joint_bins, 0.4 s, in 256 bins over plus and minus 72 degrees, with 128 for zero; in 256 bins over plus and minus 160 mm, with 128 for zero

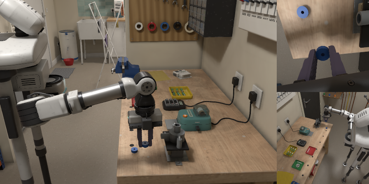R joints 95 107 -78 92 -72 100 -87, 595 -379 92, 1 -1 -100, 100 -6 1, 24. Torso joints 521. Base. Camera 424 -1111 597, 18 91 -38, 98 -20 -1

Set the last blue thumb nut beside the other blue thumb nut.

136 121 121 142 121 118 145 0 128 128 128 128
